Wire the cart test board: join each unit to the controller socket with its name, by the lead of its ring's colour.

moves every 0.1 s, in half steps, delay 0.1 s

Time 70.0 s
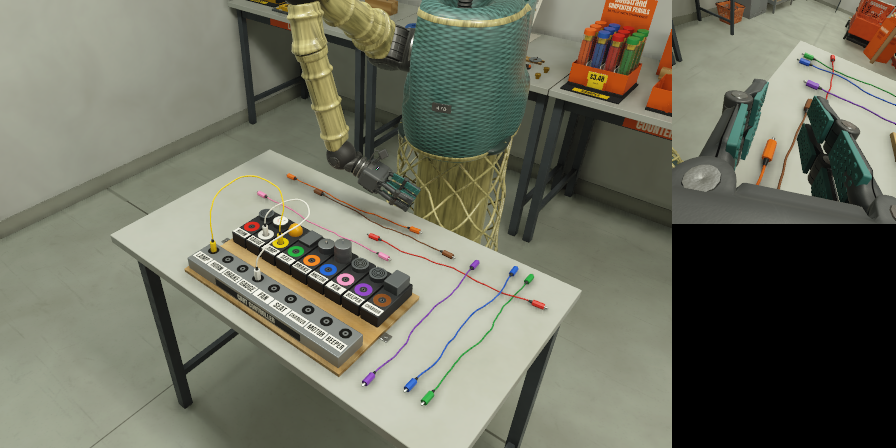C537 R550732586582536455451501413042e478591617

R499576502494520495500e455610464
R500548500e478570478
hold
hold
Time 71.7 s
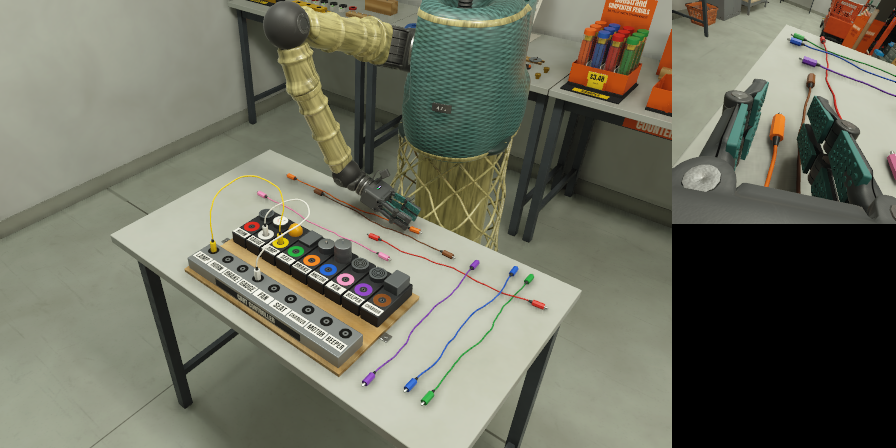C537 R551746586578531446444500417038e469615608

R503512499
R503510499
R504510497
R504510496
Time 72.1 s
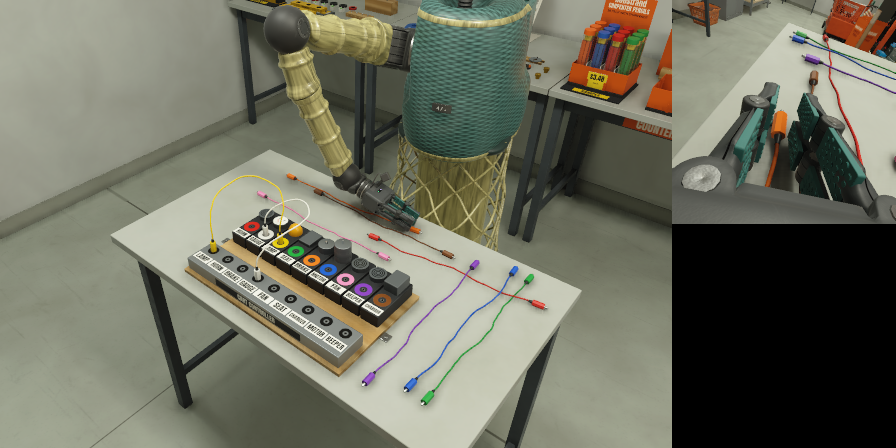C537 R552749585579531447444500417022e469617607

R505508494
R505508494
R505508494
R500500500
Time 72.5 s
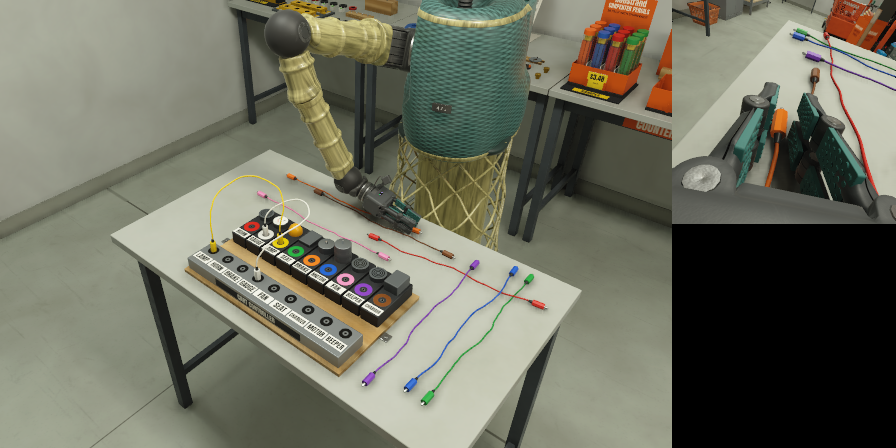C537 R553751584579531447444500417022e470619606

hold
hold
hold
hold
hold
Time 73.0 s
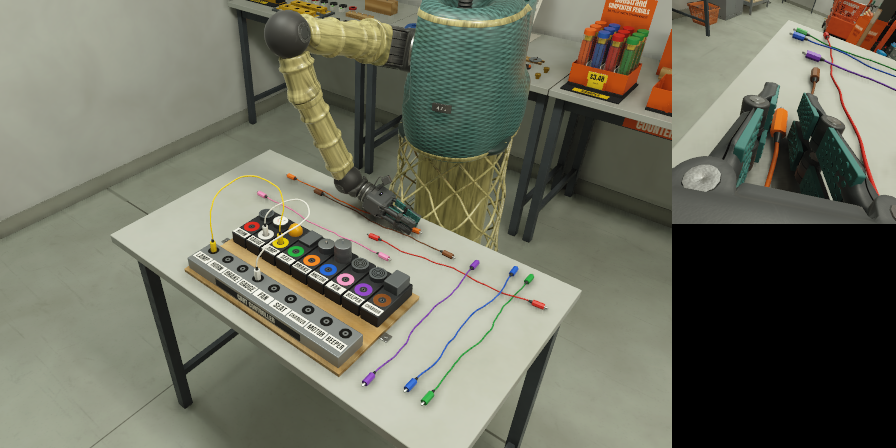C537 R552751584579531447444500417022e469619606

hold
R503498499
R503498499500498500490
R500498500500498500478
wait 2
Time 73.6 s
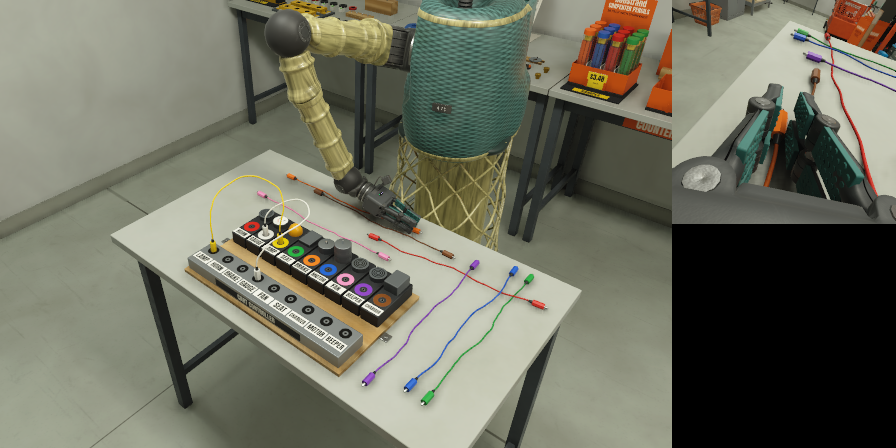C537 R553750584579531447445500417015e470619606

R502492501
R502456501
R500424500e509422536
R502442501500500500500e509442527
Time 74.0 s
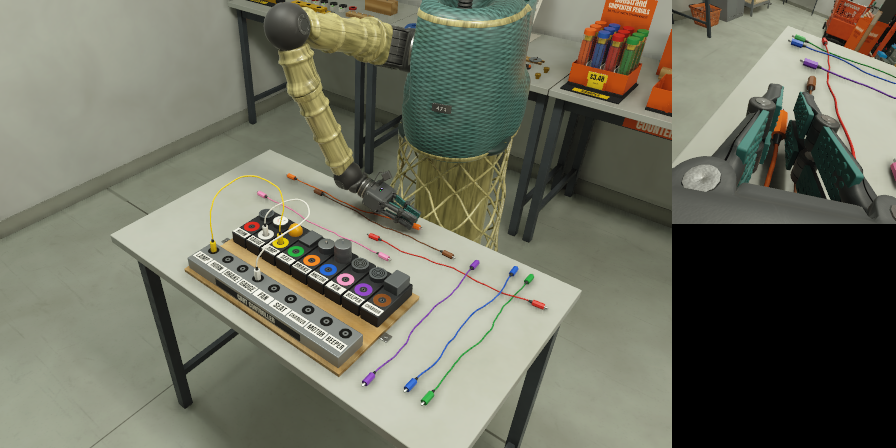C537 R552744584579531447444500417014e469615608

Re502482510
R499500497
hold
hold
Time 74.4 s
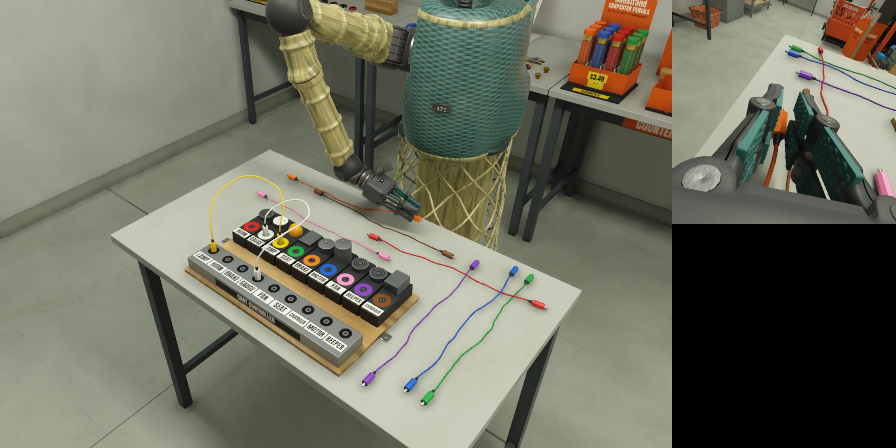C537 R552739584579531447444500417014e471607612

hold
R502498501
R502498501
hold
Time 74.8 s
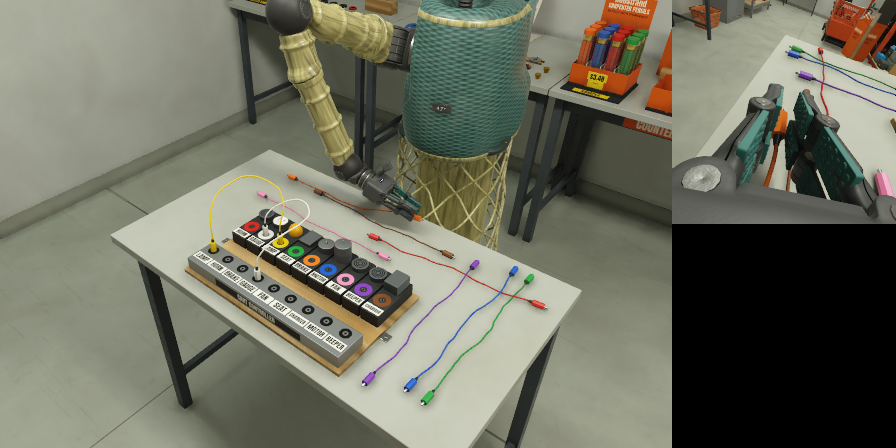C537 R553739584579531447444500417014e470607612

hold
hold
hold
R498466499503504504500
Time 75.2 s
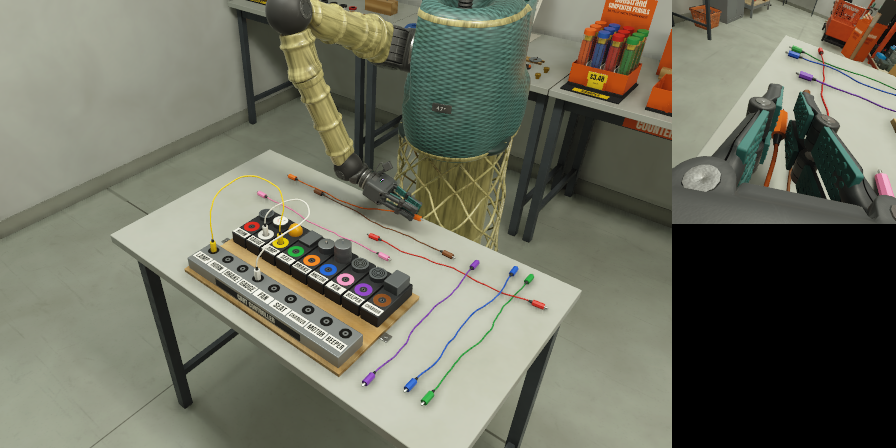C537 R553739584579531447444500417014e471607612

R494432495506510510500
R480420486512514517500e530378570
R469424476516518521500
R453434464522524524500
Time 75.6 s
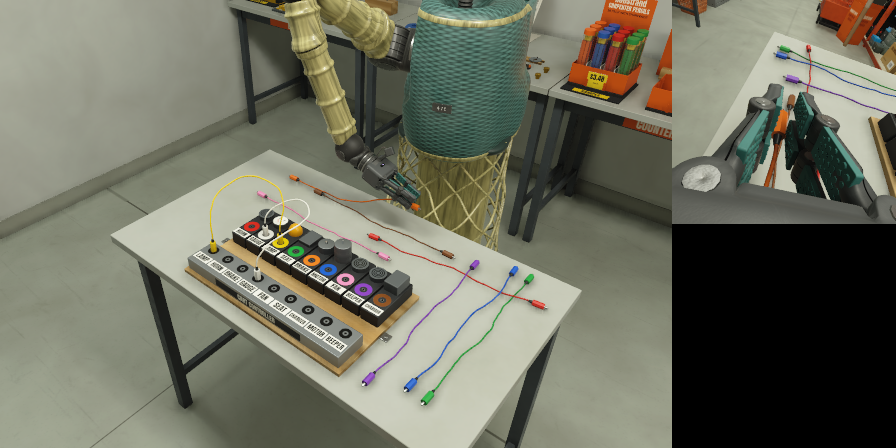C537 R550726582571541443438500422014e474590621

R441444453527528527500
R437456447531530528500
R434466443532532529500
R434476439535532528500
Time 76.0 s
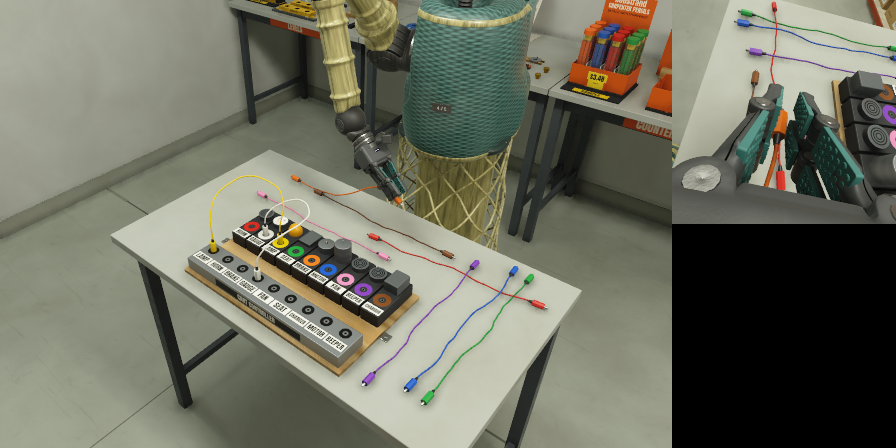C537 R537714572549565442423501436014e491565637

R436484440539532526500
R447490449534528521500e480496523
R459494462524522514500e437520518
R469498469517516511500e395546519
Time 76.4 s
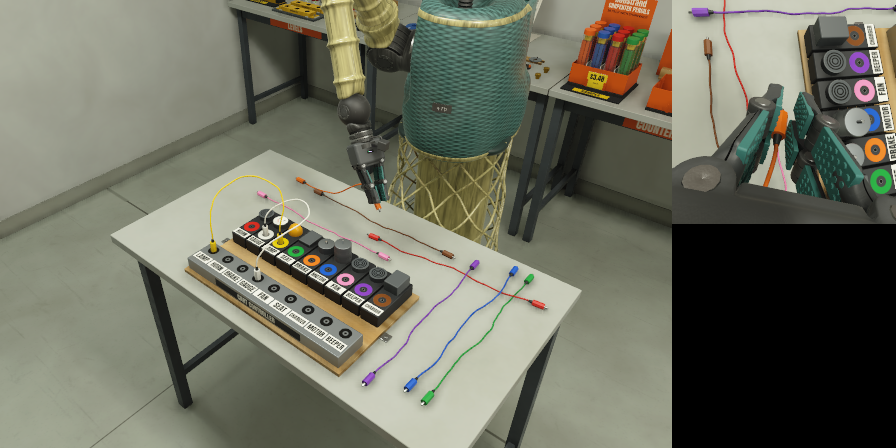C537 R525711561525585453411501454014e495558645

R470496470516514508500e384558519
R466496470516516508500e411556508
R458498459527522509500e436556486
R447498445537526511500
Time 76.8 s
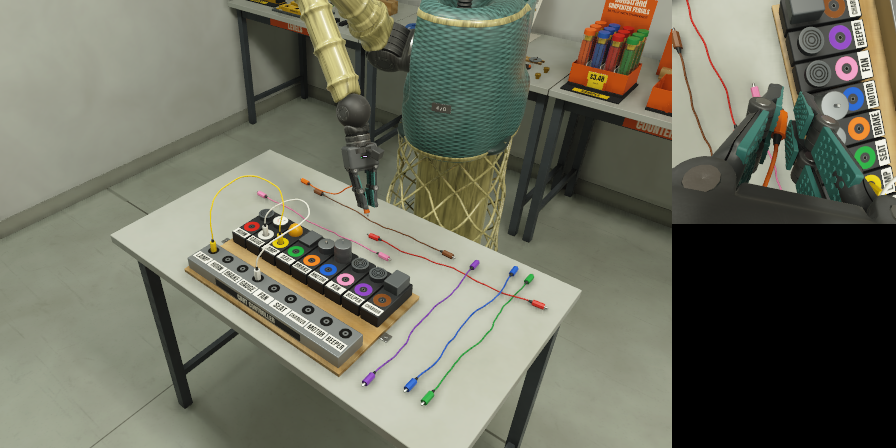C537 R517711554514592463406500466014e473569648

R435500437541530511500
R431504437540530509500
R429502436539530506500
R427504435540528504500
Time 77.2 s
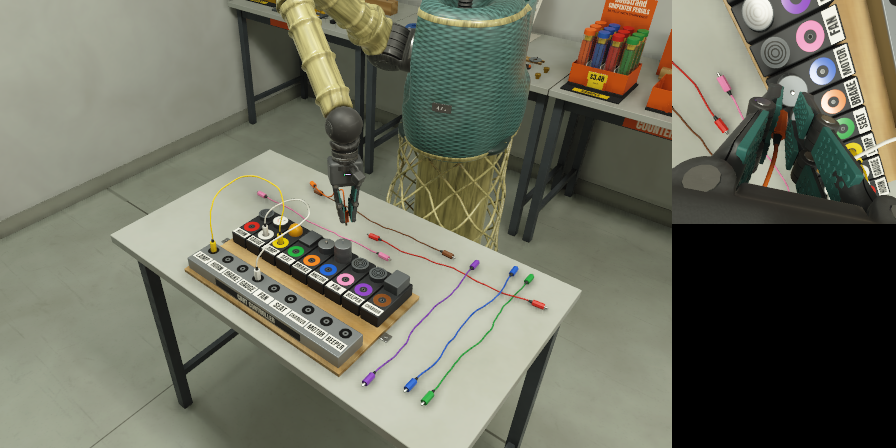C537 R503710541502600491401501488014e467581638

R423510435538528503500e517562419
R420522436535526502500e518572418
R425540443531524500500e514586418
R434562454530522499500e513598419
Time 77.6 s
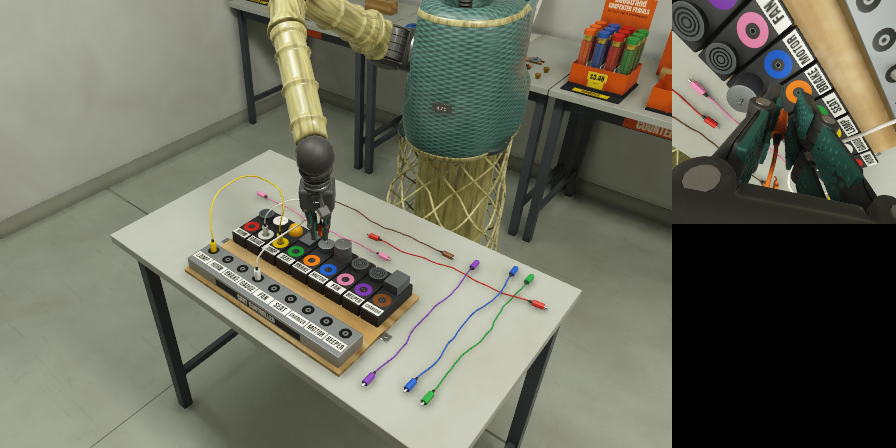C537 R486713527503598519400501508014e469595621

R461582483521514499500e506582443
R492588516509506500500e494550475
R507562544502502501500
R510526552
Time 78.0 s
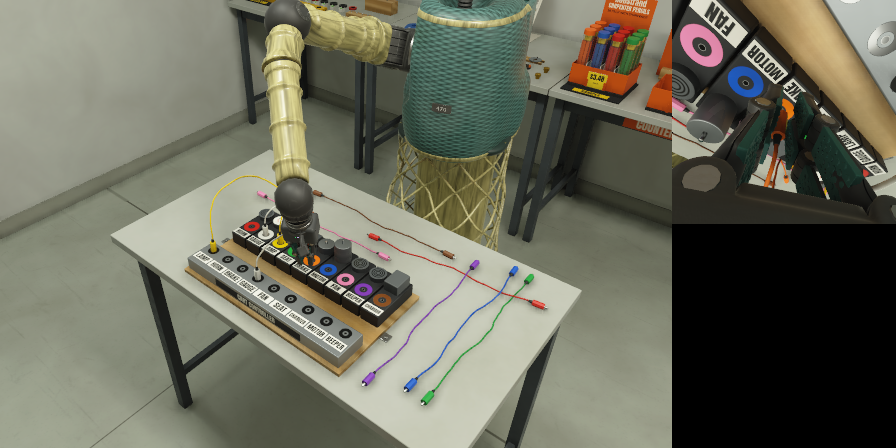C537 R480730525506595532402500518014e470612609

R509508536
hold
R500500500502500501500
hold
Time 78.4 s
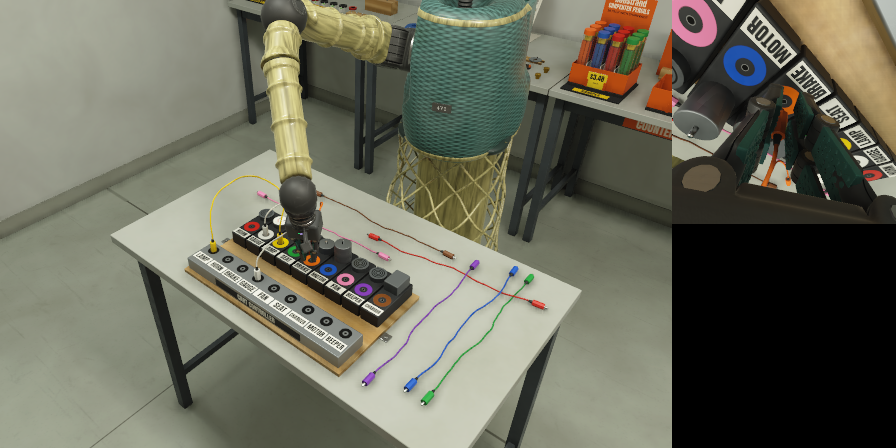C537 R481732531506595531402500518014e467610612

hold
hold
hold
hold
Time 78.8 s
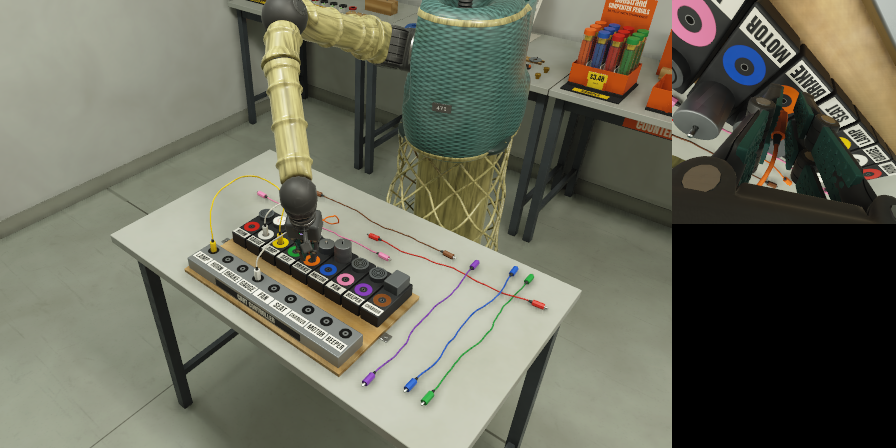C537 R481732531506595532402500518014e468610612

hold
hold
hold
R501506498
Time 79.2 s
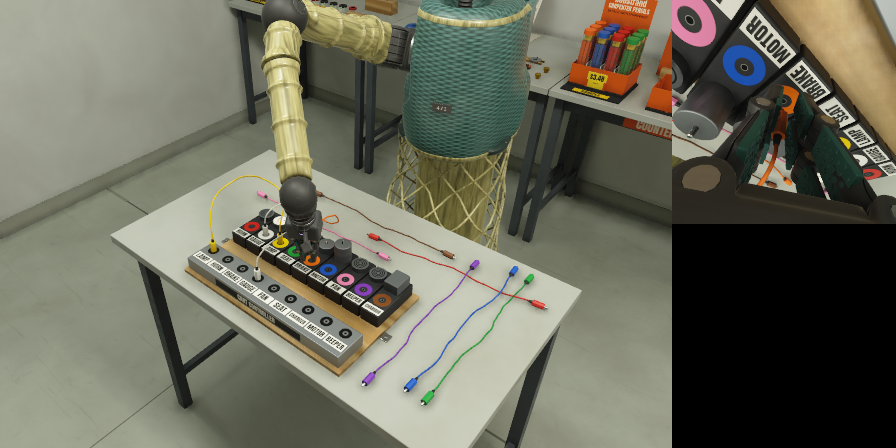C537 R481732531506595532402500518014e468610612

R499512497499500502500
R499514497
R500510500
R499510502
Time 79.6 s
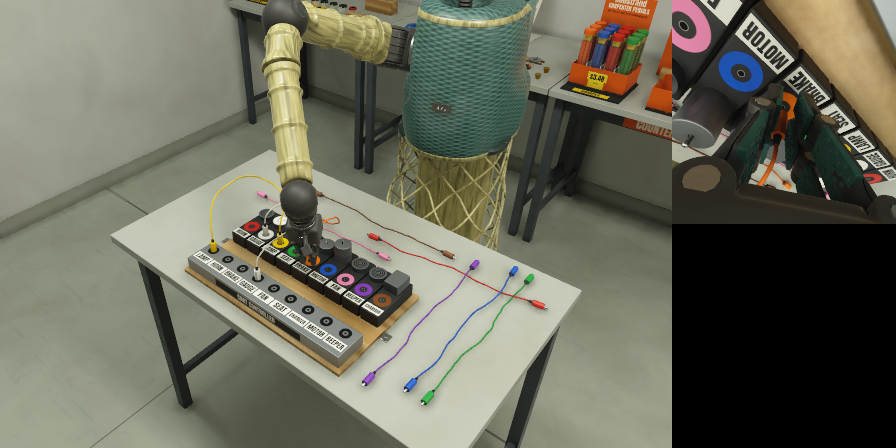C537 R481735531505595531402499518014e468611611

R499510502
R500508500
R502508501
R502510501
